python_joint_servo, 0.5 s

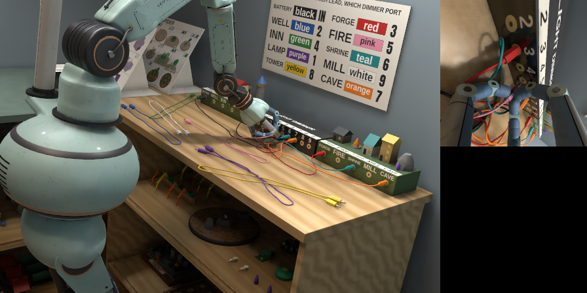R joints -11 46 114 39 -37 14, 604 26 31, 72 -24 -65, 40 -63 67, 9, tips 0 -14 132, 8 4 130, -11 8 132. Torso joints 311. Base. Camera -437 -1158 539, 54 77 -34, 84 -54 11
arm.servo_j([-0.191, 0.797, 1.986, 0.688, -0.642, 0.246])
arm.gripper.move(0.009)
arm.move_thumb(0.000, -0.014, 0.132)
arm.move_index(0.008, 0.004, 0.130)
arm.move_middle(-0.011, 0.008, 0.132)
torso.move(0.311)
base.move(0.000, 0.000, 0.000)

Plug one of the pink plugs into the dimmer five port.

arm.servo_j([-0.185, 0.820, 1.991, 0.591, -0.714, 0.333])
arm.gripper.move(0.000)
arm.move_thumb(0.000, -0.011, 0.131)
arm.move_index(0.006, 0.004, 0.130)
arm.move_middle(-0.007, 0.004, 0.129)
